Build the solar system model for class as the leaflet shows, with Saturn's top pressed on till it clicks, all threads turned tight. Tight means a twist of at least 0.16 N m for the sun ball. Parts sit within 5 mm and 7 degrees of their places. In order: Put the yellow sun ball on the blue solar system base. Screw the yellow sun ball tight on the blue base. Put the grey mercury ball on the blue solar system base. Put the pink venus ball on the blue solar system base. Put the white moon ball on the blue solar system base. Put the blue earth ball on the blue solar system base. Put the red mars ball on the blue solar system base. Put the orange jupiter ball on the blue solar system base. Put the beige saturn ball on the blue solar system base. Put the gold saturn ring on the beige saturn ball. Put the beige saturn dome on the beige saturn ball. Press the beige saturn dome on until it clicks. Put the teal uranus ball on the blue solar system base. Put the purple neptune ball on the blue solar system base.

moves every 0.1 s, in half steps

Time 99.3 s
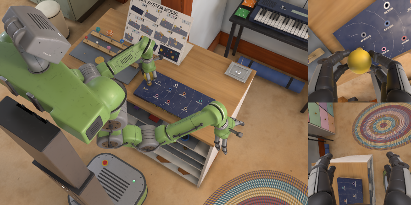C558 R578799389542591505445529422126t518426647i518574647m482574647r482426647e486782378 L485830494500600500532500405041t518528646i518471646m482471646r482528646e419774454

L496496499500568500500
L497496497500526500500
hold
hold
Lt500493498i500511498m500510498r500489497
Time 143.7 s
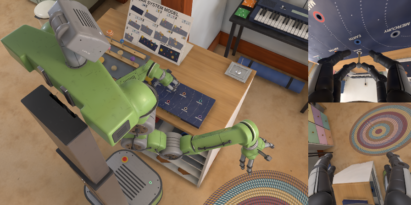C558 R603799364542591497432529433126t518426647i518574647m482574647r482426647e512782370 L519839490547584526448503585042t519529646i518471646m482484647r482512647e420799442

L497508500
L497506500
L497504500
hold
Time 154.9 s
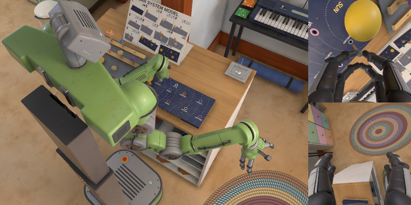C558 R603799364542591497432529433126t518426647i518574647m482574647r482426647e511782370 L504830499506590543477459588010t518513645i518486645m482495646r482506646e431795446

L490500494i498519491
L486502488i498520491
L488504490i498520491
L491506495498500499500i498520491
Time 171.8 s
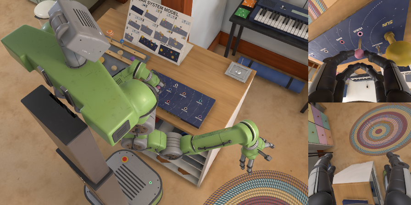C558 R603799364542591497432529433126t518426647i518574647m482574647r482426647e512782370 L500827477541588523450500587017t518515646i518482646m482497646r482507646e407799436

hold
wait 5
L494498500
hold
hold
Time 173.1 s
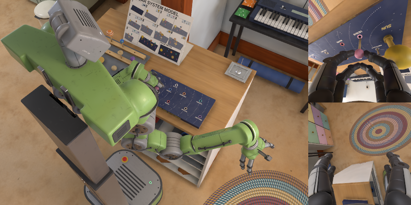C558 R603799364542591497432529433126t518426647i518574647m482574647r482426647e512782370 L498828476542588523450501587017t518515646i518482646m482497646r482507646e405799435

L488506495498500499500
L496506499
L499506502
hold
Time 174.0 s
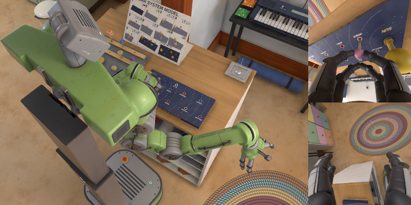C558 R603799364542591497432529433126t518426647i518574647m482574647r482426647e512782370 L498830476542588522450501587017t518515646i518482646m482497646r482507646e403799435

L503500500
L503502500
L500504500
L499504502
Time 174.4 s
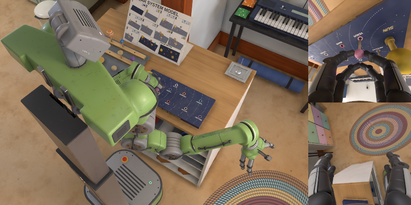C558 R603799364542591497432529433126t518426647i518574647m482574647r482426647e512782370 L499830476542588522450501587017t518515646i518482646m482497646r482507646e404799435

L499502502
hold
L498502499
hold
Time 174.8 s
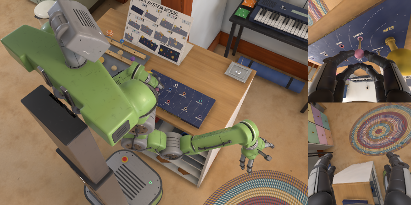C558 R603799364542591497432529433126t518426647i518574647m482574647r482426647e512782370 L499831476542588522450501587017t518515646i518482646m482497646r482507646e404799435

L496502499
hold
L496500499
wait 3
L497502500
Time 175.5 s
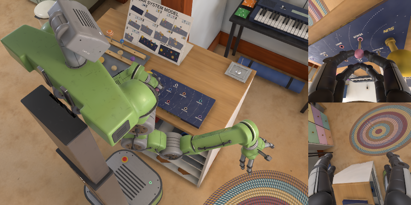C558 R603799364542591497432529433126t518426647i518574647m482574647r482426647e512782370 L499831476542588522450501587017t518515646i518482646m482497646r482507646e404799435

L497506500
L497508500
L497510500
L497510500
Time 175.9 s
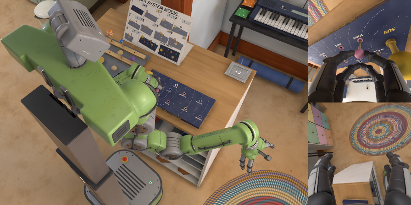C558 R603799364542591497432529433126t518426647i518574647m482574647r482426647e512782370 L499833476542588522450501587017t518515646i518482646m482497646r482507646e403799435

L497510500
L497508500
L497508500
hold
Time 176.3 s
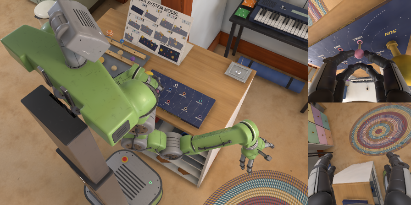C558 R603799364542591497432529433126t518426647i518574647m482574647r482426647e512782370 L499835476542588522450501587017t518515646i518482646m482497646r482507646e403799435

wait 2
Lt500489495i500516494m500516491r500484492
Lt500499500i500501500m500501500r500499500
Lt500501500i500499500m500499500r500501500
Lt500501500i500499500m500499500r500501500
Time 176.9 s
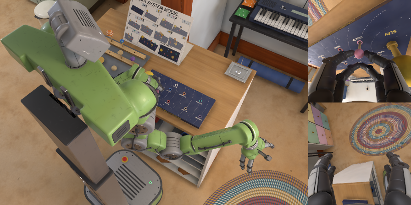C558 R603799364542591497432529433126t518426647i518574647m482574647r482426647e512782370 L499835476542588522450501587021t518517646i518480646m482495647r482509647e403799435

Lt500502499i500499499m500499499r500501499
Lt500502500i500498500m500498500r500502500
Lt500509500i500491500m500488500r500512500
Lt500510500i500490500m500480500r500516500
Lt500507500i500493500r500514500
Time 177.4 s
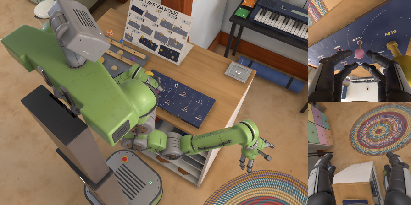C558 R603799364542591497432529433126t518426647i518574647m482574647r482426647e512782370 L499835476542588522450501587036t518525646i518473646m482485646r482518646e403799435

Lt500501500i500498500
Li500502500
Li500504500
hold
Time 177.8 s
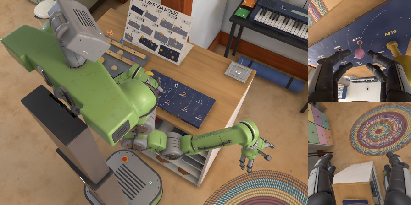C558 R603799364542591497432529433126t518426647i518574647m482574647r482426647e512782370 L499835476542588522450501587038t518526646i518472646m482474646r482526646e403799435

hold
hold
hold
L496492499
L493482496
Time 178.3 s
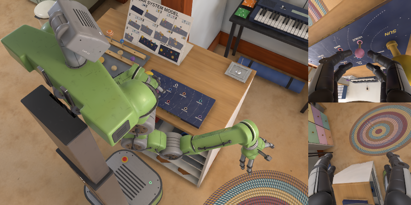C558 R603799364542591497432529433126t518426647i518574647m482574647r482426647e512782370 L498834476542588522450501587036t518526646i518474646m482474646r482526646e403799435

L488466498
L482448500500498500500
L470430511500494500500
L458416522500490500500
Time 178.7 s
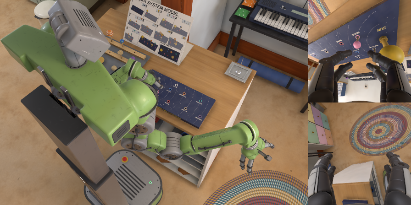C558 R603799364542591497432529433126t518426647i518574647m482574647r482426647e512782370 L494823477542588524448502586036t518526646i518474646m482474646r482526646e403798435

L446412533500484500500
L437416544501480498500
L429426553503474500500
L423438560502472501500
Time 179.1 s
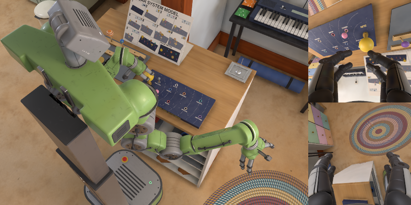C558 R603799364542591497432529433126t518426647i518574647m482574647r482426647e512782370 L483808485539587529438502578036t518526646i518474646m482474646r482526646e403796434

L418452567502468501500
L417464571503466500500
L414474574503464500500
L414484577502462501500
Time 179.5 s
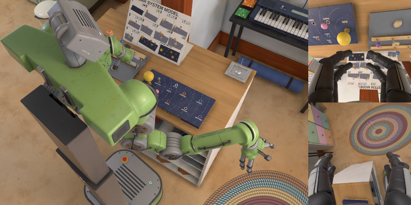C558 R603799364542591497432529433126t518426647i518574647m482574647r482426647e512782370 L464799502531587539420502560036t518526646i518474646m482474646r482526646e405794432

L413494578502462501500
L414500580503462500500
L414508580504464501500
L414512580503466503500
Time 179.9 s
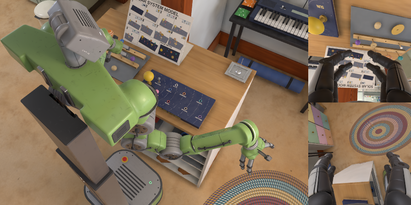C558 R603799364542591497432529433126t518426647i518574647m482574647r482426647e512782370 L447800518520586547407501538036t518526646i518474646m482474646r482526646e408794434

L416518581503468503500
L416522581504470501500
L417528579504472501500
L417532579503474500500
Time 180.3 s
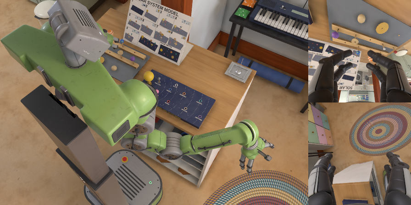C558 R603799364542591497432529433126t518426647i518574647m482574647r482426647e512782370 L430805535511585551402501519036t518526646i518474646m482474646r482526646e411796440

L420534579502476501500
L423538579503478503500
L424544577503480503500
L426548576504482501500
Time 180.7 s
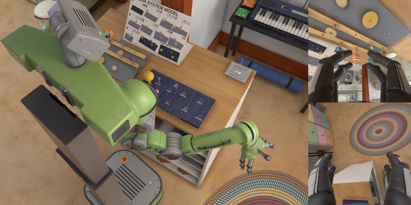C558 R603799364542591497432529433126t518426647i518574647m482574647r482426647e512782370 L415813551503585552400500505036t518526646i518474646m482474646r482526646e411797449

L431552573503484500500
L439554566503486500500
L454552555502488501500
L472546539
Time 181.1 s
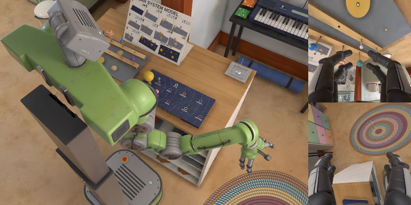C558 R603799364542591497432529433126t518426647i518574647m482574647r482426647e512782370 L404823563499585553400500497036t518526646i518474646m482474646r482526646e409796457

L486534522
L495518509
L497506503
hold
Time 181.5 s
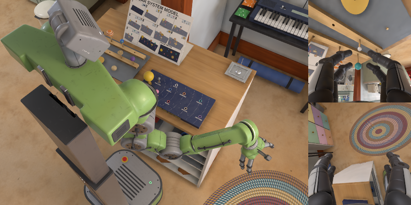C558 R603799364542591497432529433126t518426647i518574647m482574647r482426647e512782370 L403828566497585553400500496036t518526646i518474646m482474646r482526646e409796459

hold
hold
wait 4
L500498497
hold
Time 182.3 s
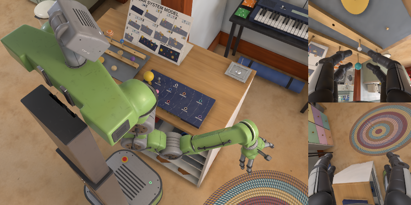C558 R603799364542591497432529433126t518426647i518574647m482574647r482426647e512782370 L403828566497585553400500495036t518526646i518474646m482474646r482526646e409796459

hold
L498500499
hold
L498502499t500499500i500501500m500502500r500498500
L498514509t500496500i500504500m500504500r500496500
L499528520
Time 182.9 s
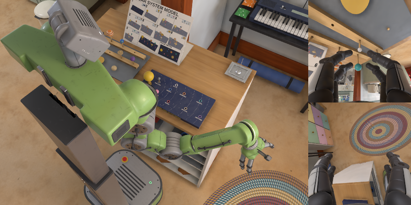C558 R603799364542591497432529433126t518426647i518574647m482574647r482426647e512782370 L403829567497585553400500495033t518525646i518475646m482476646r482524646e409797459

L499532523t500501500i500500501m500501500r500499500
L499528517t500495499i500508498m500509498r500491498
L497516510t500499500i500501500m500501500r500499500
L498508506t500496499i500506498m500506498r500494498
